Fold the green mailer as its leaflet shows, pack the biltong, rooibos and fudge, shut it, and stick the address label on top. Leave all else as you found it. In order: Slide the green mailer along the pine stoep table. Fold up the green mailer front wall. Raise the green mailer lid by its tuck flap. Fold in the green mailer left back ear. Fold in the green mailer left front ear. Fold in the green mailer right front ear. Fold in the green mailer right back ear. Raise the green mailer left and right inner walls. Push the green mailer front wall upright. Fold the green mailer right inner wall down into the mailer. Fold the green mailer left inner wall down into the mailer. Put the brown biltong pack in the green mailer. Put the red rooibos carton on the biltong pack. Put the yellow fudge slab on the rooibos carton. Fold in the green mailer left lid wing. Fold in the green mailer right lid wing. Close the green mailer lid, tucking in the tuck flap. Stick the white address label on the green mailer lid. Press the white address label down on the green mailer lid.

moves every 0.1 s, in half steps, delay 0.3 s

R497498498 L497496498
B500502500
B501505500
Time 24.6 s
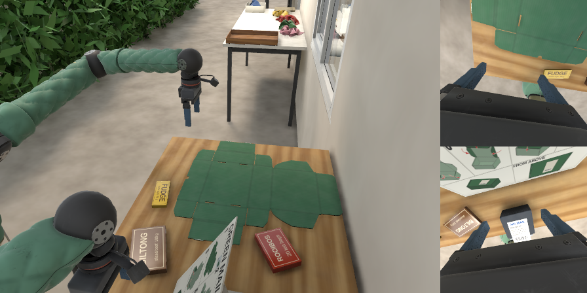C532 R447642341500600500480500402110e364605247 L471640526500600500480500402110e363606589

B502511500
L499498502 B503517501
B504522501
B505527501
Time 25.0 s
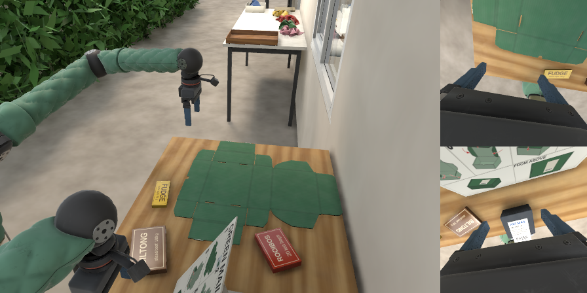C532 R447642343500600500480500402110e365605250 L472639528500600500480500402110e364606592

B506532501
B506538501
B507542501
B508546501
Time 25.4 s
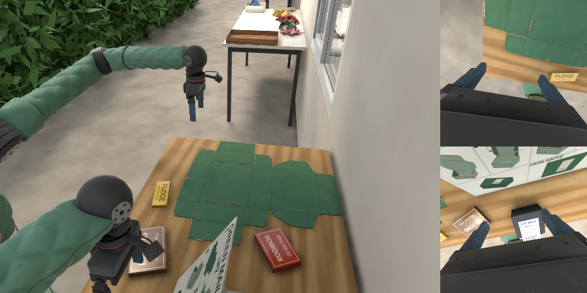C532 R452642355500600500480500402110e370605261 L476640540500600500480500402110e368606603

B509549502
R498498499 B509553502
B509556502
B510558502
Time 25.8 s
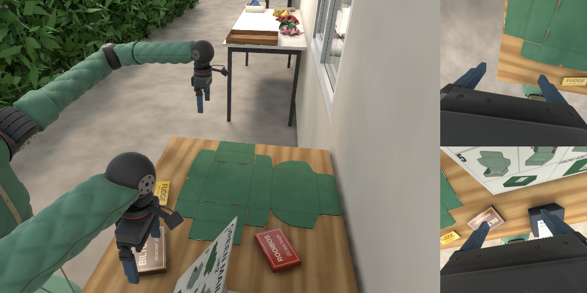C532 R459642374500600500481500402110e377605280 L483640559500600500481500402110e374606622

B511560502
B511561502
B511563502
B511563502
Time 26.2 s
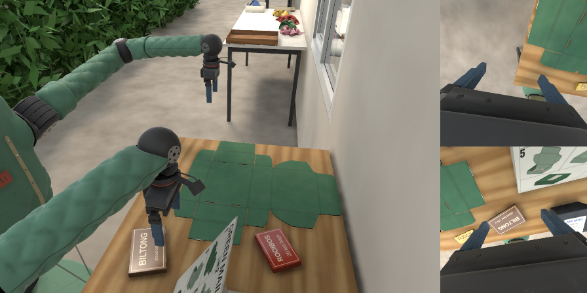C532 R469642398500600500481500402110e387605303 L491640584500600500481500402110e382606645

B510562502
B510561502
B510558502
B510558502
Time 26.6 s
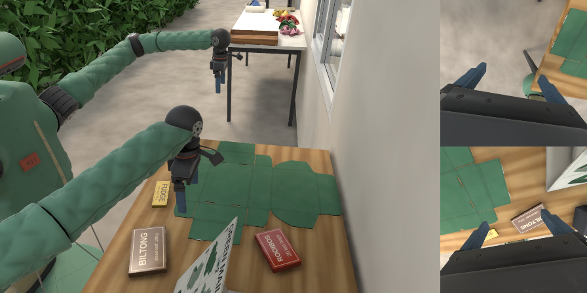C532 R479643425500600500482500402110e397605330 L500640610500600500482500402110e391606671

B510555502
B509552502
B509549502
B508545501
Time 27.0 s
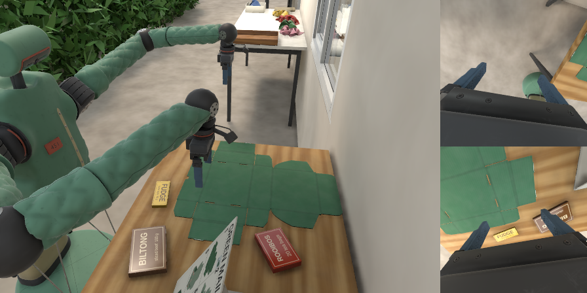C532 R488642449500600500482500402110e407605353 L508640635500600500482500402110e398606695

B507541501
B506535501
B505531501
B504525501
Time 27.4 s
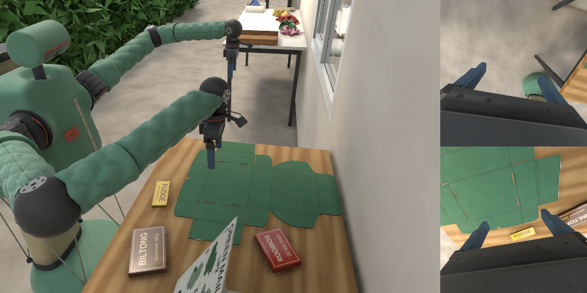C532 R495642469500600500483500401110e414605372 L514640655500600500483500401110e404606714

B504521501
B503515501
B502509500
hold
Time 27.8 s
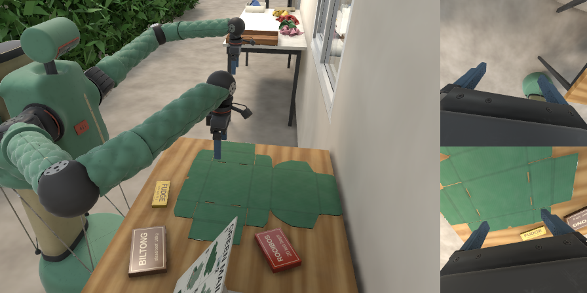C532 R499642480500600500483500401110e419605384 L517639666500600500483500401110e408606726

hold
hold
hold
hold
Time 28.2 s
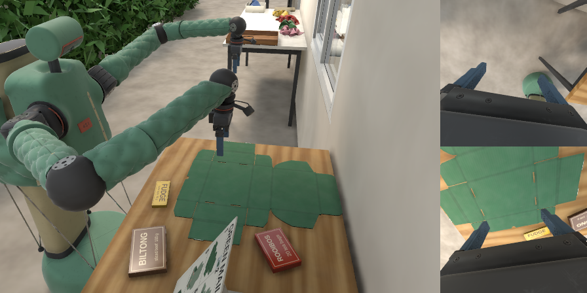C532 R500643482500600500483500401110e420605386 L518639668500600500483500401110e409606728

hold
hold
hold
R499508502500518500500 L518500452500514500500
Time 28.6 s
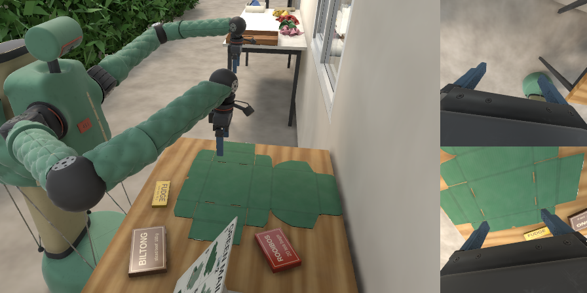C532 R500642483500600500483500401110e420605386 L518640668500600500483500401110e408606728

R501518506500534500497 L541504407500530500497
R503526502500542500500 L553508386500536500500e588442439
R503526502500542500497 L551508385499536502500e588448434
R501520506501542498500 L549504388499536502500e589456430
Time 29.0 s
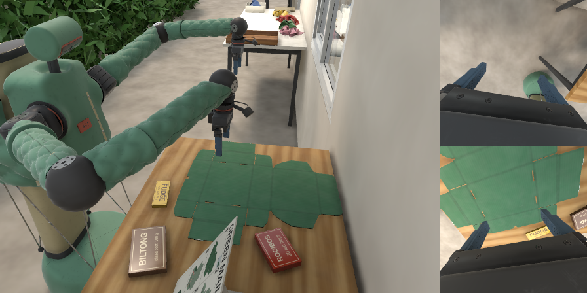C532 R500644483500600500471499404108e420605386 L523640659500600500473500404107e415601723

R500520507501542498500 L549504388498536499500e589464425
R501522506500542500500 L548504390498536499500e589472422
R501522506500542500497 L550506387498536499496e591476416
R501522506500542500500 L550506387497536501500e589478411
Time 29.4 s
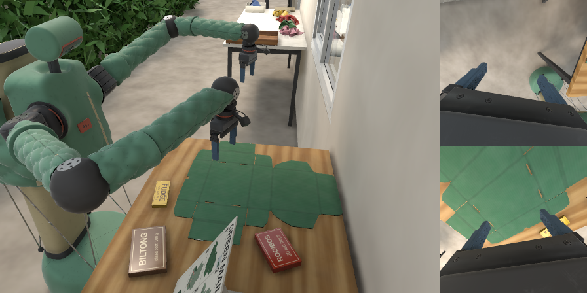C532 R501650485500600500443500418105e421606387 L534643635498600500449499414107e431592710

R501522506501542498500 L550508387497536501500e587484407
R501522506501542498500 L549506388500536500500e585492403
R501522506500542500497 L548504390498534499500e582498401
R501522506500542500500 L549506388498534499500e580504397
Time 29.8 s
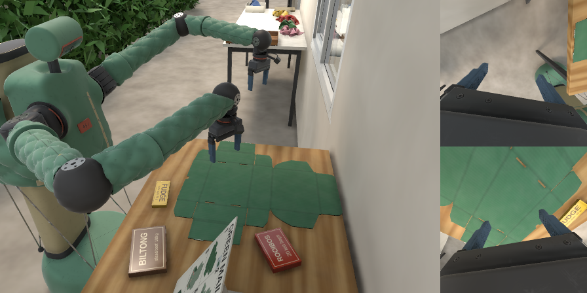C532 R502656486500600500420500440102e422607388 L545645611497600499427497431103e448586692

R503522507500540500500 L550506391498536499496e577508393
R500522507500542500500 L549506388500536500500e576514387
R501522506501542498497 L549506388500536500495e572518382
R501524506499542497500 L549506388498536499500e567522379
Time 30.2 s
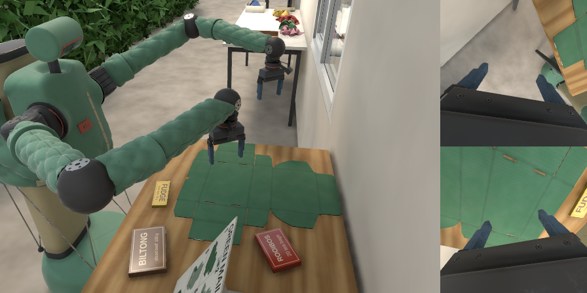C532 R503661487499600500406499467099e424608389 L555647587496600499412496453103e462585673

R501526506500542500500 L549506388498536499500e564528374
R502532508500540500500 L551506389498536499500e560532369
R503544507500536500500 L551508389498536499497e554536363
R499558504500522500500 L550506394498534499500e548540358
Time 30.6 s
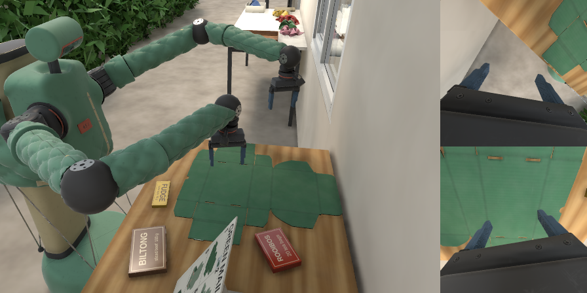C532 R504667489500600500400500498096e425609390 L566649563495600500403495478098e474588650

R499562502501510498500 L546504400498532499500e539540360
R497540501 L526502440500520500500
hold
L498494506499500497500
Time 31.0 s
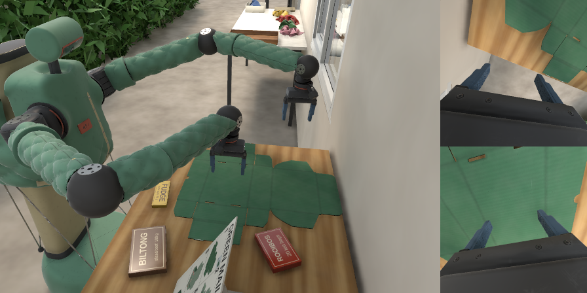C532 R504679489500600500401500517096e427613390 L577651539494600500400494504095e483593623

hold
hold
hold
L499498502
